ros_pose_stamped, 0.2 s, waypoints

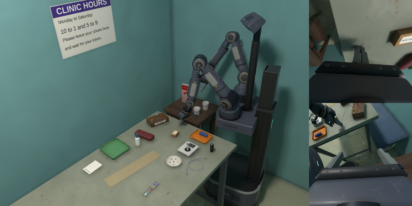R 419 -65 953, 22 72 -65, 89 -42 -16, 110. L 399 302 820, 36 11 -93, 17 97 18, 3. Base. Camera -372 1792 1994, 48 -72 -50, -85 -52 -7
right_pose: {position: {x: 0.4186, y: -0.0654, z: 0.9533}, orientation: {x: -0.785, y: -0.459, z: -0.307, w: 0.282}}
right_gripper: {position: 0.1100}
left_pose: {position: {x: 0.3990, y: 0.3023, z: 0.8198}, orientation: {x: 0.101, y: 0.977, z: 0.074, w: 0.174}}
left_gripper: {position: 0.0026}
base: {forward: 0.0000, left: 0.0000, turn_left: 0.000}

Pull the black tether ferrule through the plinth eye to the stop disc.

left_pose: {position: {x: 0.3991, y: 0.3022, z: 0.8197}, orientation: {x: 0.101, y: 0.977, z: 0.074, w: 0.175}}
left_gripper: {position: 0.0156}
base: {forward: 0.0001, left: 0.0000, turn_left: 0.000}
